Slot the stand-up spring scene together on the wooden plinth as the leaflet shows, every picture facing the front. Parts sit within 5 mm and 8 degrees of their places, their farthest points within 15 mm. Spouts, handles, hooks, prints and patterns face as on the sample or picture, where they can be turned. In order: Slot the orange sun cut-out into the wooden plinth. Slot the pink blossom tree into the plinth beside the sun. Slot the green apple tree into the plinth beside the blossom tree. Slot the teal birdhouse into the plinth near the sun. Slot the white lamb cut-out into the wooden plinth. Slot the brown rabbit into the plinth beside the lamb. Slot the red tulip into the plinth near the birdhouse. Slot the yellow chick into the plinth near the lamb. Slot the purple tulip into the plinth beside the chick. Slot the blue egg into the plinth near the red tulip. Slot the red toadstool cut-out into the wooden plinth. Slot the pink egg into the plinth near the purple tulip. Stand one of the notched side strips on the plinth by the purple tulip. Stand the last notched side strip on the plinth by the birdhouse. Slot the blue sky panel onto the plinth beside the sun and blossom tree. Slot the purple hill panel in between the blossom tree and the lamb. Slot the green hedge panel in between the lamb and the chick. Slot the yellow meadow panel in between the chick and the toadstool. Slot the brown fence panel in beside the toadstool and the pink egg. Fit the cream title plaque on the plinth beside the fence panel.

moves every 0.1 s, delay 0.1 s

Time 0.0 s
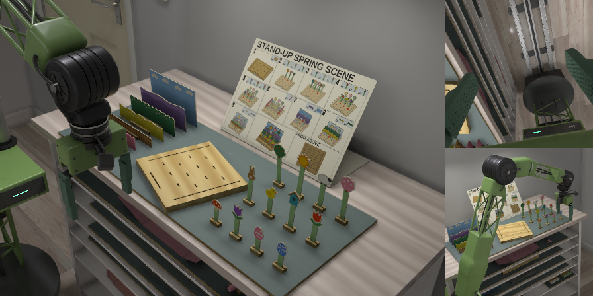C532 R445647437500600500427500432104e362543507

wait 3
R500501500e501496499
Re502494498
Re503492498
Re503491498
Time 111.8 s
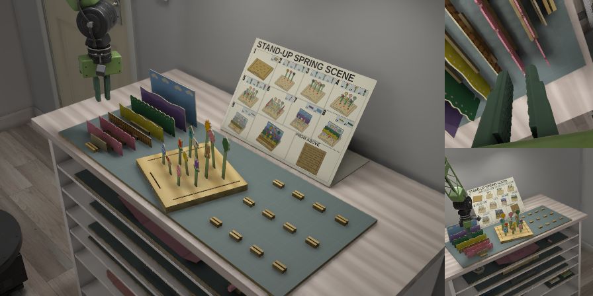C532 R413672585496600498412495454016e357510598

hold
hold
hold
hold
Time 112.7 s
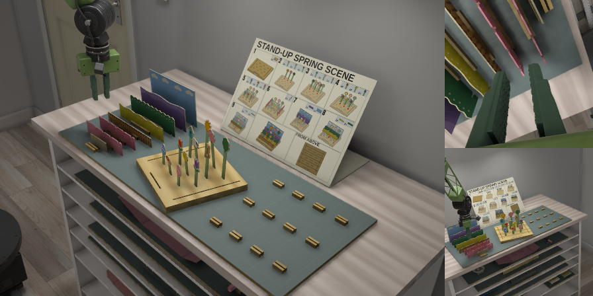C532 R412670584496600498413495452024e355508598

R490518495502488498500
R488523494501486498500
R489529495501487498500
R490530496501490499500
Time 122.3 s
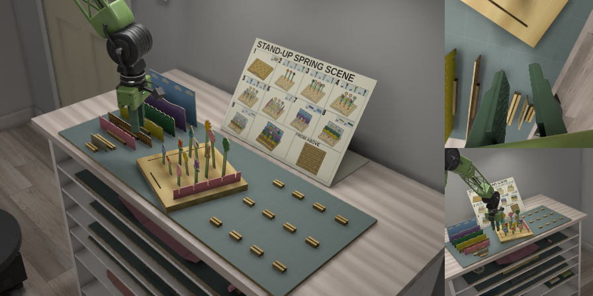C532 R441676553501600500464500407024e369525579

R467509541500522501500
R468510541500521500500
R467510542501520500500
R469512539501517501500
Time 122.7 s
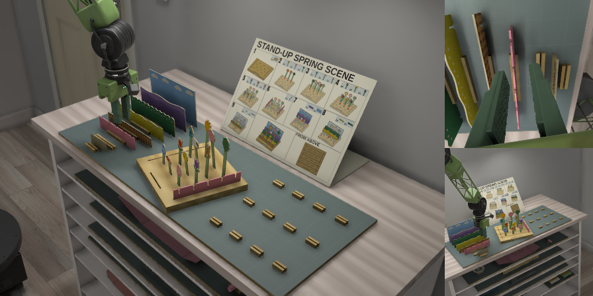C532 R427681572501600500437500423024e367520589

R470514537500512501500
R477515530500507501500
R485514519
R493511508
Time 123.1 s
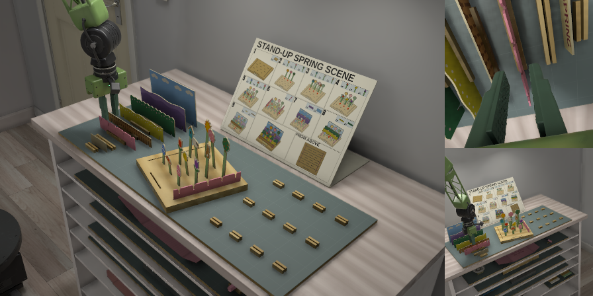C532 R417687584500600499428500431024e368519596

hold
hold
hold
R500500500
hold
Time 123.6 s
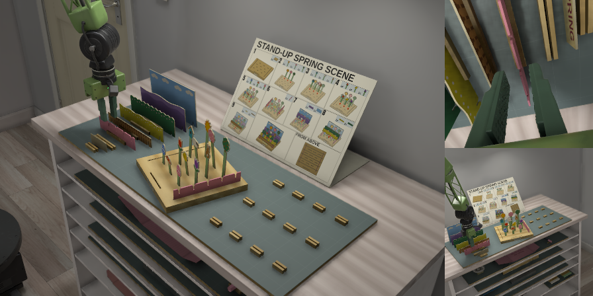C532 R416688585500600500428500431024e369520596

R500501500
R500506500
R500512500
R500517500
R500520500
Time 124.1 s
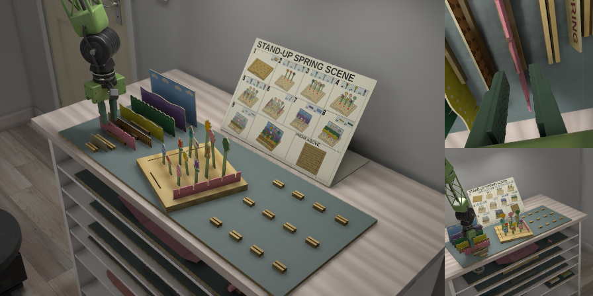C532 R416692585500600500428500431024e372523595

R500517500
R501510500
R500504500
hold
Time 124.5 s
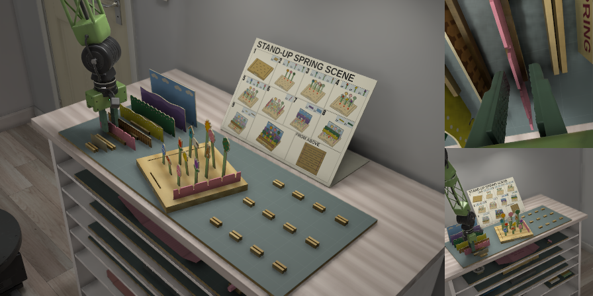C532 R416697585500600500428500431024e375527594

hold
R500500500500500499476
hold
hold
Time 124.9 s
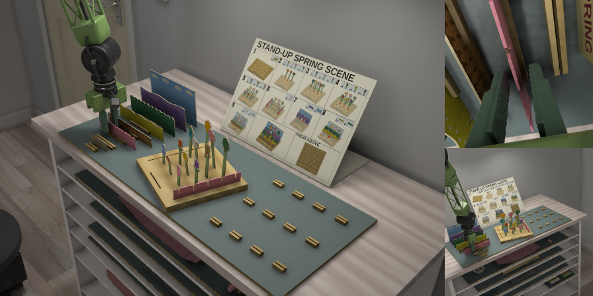C532 R416698585500600500428500431021e375527594

hold
hold
hold
hold
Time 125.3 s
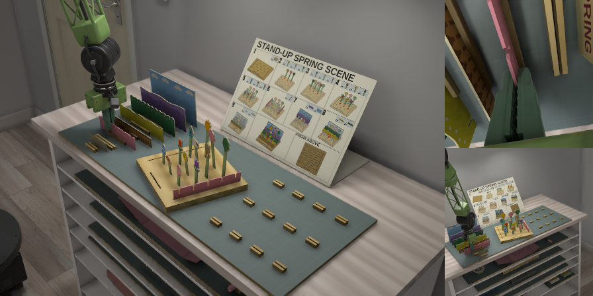C532 R416698585501600500428500431002e375526594

hold
hold
hold
R500491500
R502482498
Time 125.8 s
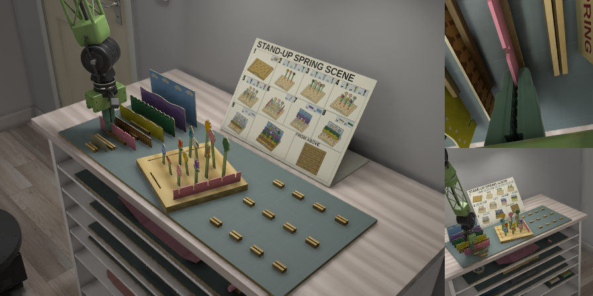C532 R416698585500600500428500431002e375526594

R510474492500496500500
R520472485500491500500
R529477478500481501500
R535485472500472500500
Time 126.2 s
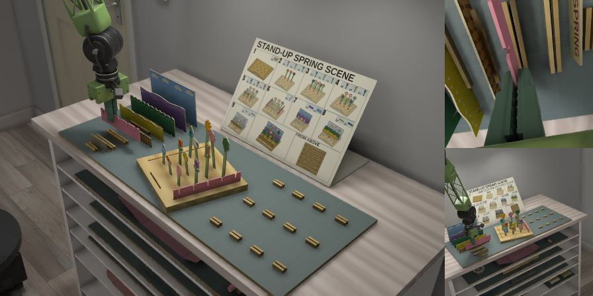C532 R422686581500600500435500424002e369521592

R539493470500466500500
R539496469500464500500
R540499469500464499500
R540501469500464499500
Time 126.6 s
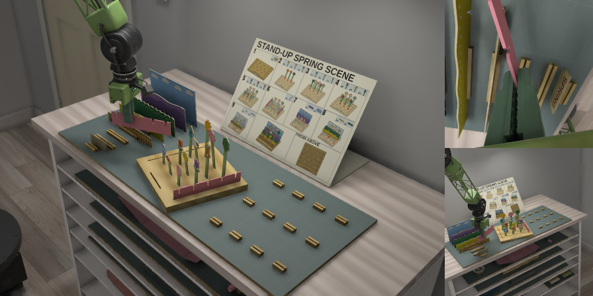C532 R436683569500600500474500403002e372525587

R539503470499463499500
R539505470499465499500
R537508472500472499500
R532512475500481500500
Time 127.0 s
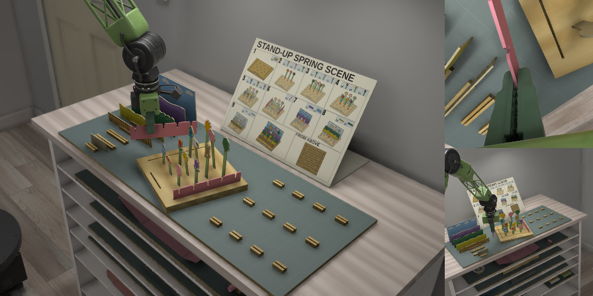C532 R455684554500600500532500405002e381538578

R521514484500490500500
R510514493
R503509498
hold
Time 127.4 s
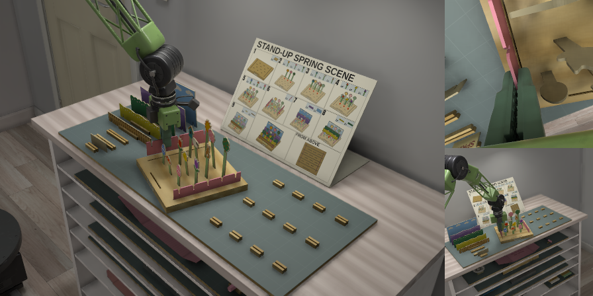C532 R463690548500600501544501410002e386545574

hold
hold
R500503501
R500505501
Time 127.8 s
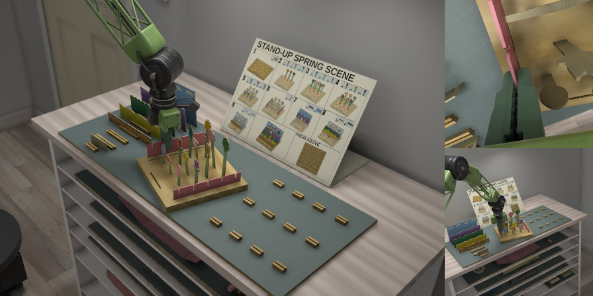C532 R463691548500600500544500410002e386546574

R500506500
R499505500
R500505500
R500505500
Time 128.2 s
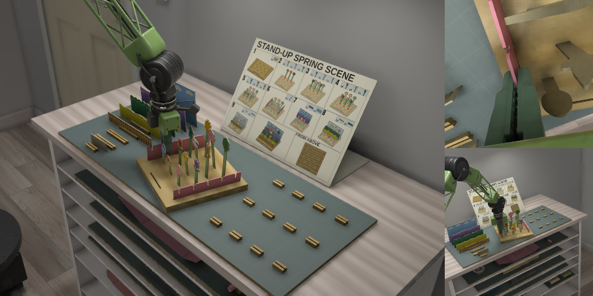C532 R463693548500600500544500410002e387547574

R500507500
R500508500
hold
hold
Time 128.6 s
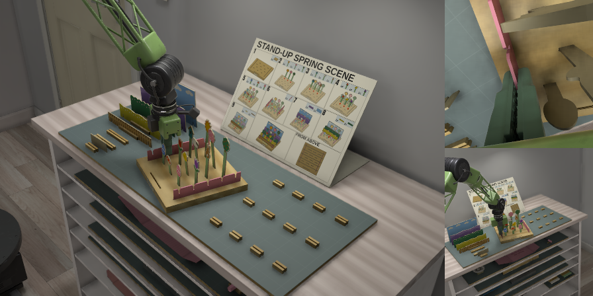C532 R463696548500600501544500410002e388548574

hold
hold
hold
R500500500500500500510
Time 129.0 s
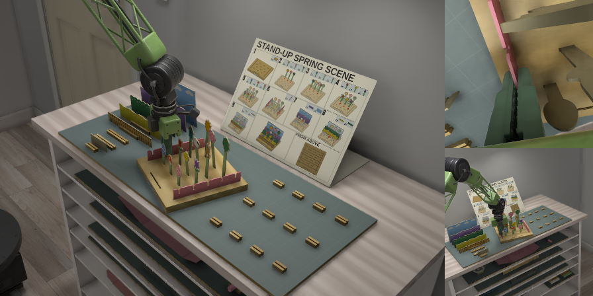C532 R463696548500600501544500410002e388548574

R500500500500500500504
R500499500
R500491500
R500480500
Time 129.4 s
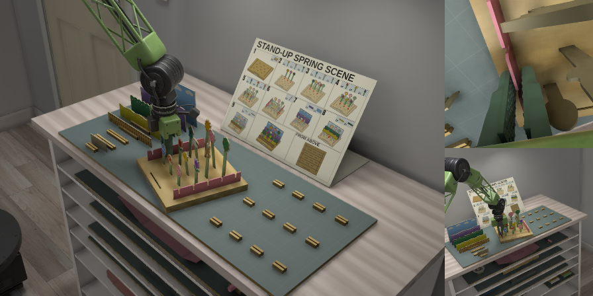C532 R463694548500600501544500410010e387547574

R499468500
R499461501
R499462510500503500500
R500469523500507500514
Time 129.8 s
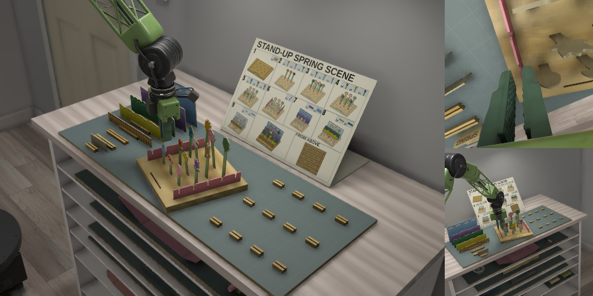C532 R463681548501600501543500410010e383541575

R500477538500515500500
R499481547500525500500
R499484552500531500500
R499486552500532501500
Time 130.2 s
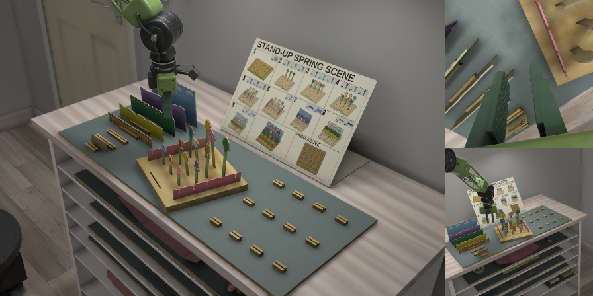C532 R463670568501600500510500401024e378531589

R499488552500533501500
R499489552500534500500
R499490553500534500500
R499491553501534500500
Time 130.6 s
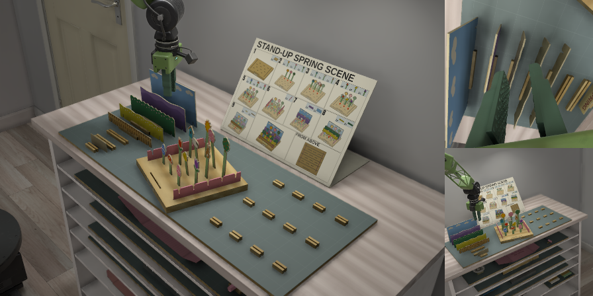C532 R463665591500600499461499408024e376526604

R500495552501531500500
R499497551501527500500
R499502542500519500500
R500508528500509500500
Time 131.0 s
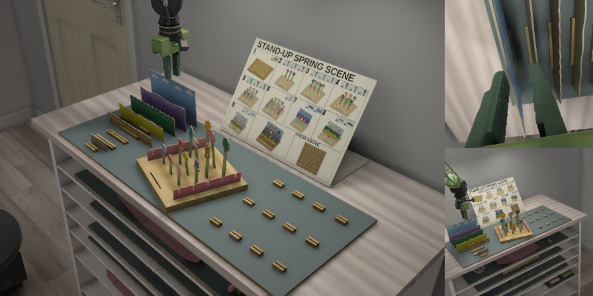C532 R463664612500600499429500430024e376524616

R500509513
R500504504
hold
hold
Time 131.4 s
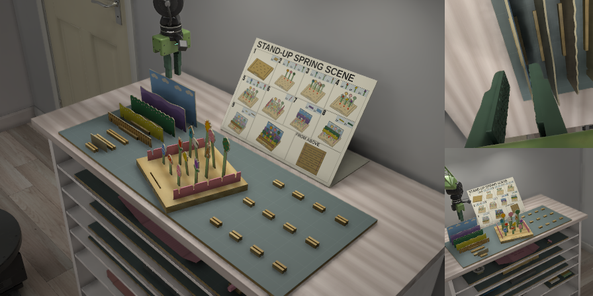C532 R463666616500600500427500431024e377525618

hold
hold
R500506500
R500512500
R500519500
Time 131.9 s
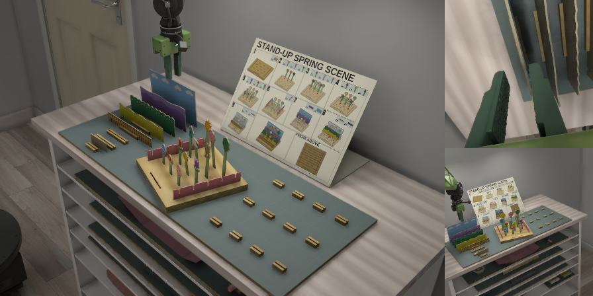C532 R463669616500600500428500431024e378527618

R500522500
R500518500
R500512500
hold
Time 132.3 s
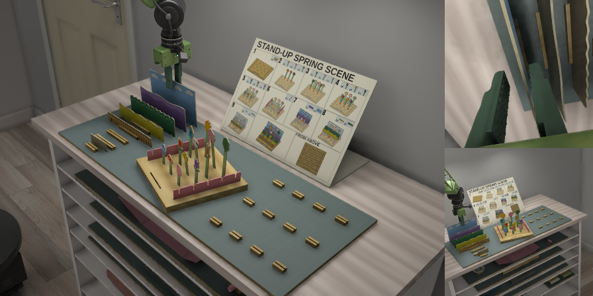C532 R463676616500600500428500431024e382530618

hold
R500500500500500500476
hold
hold
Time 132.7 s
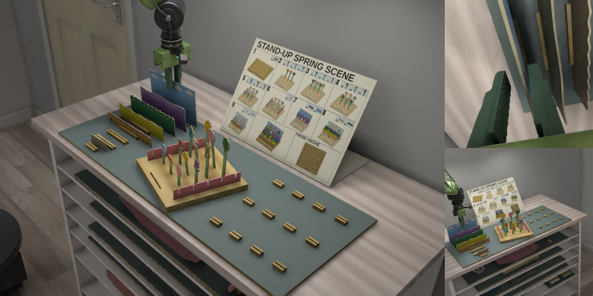C532 R463677616500600500428500431017e382531618

hold
hold
hold
R500490500
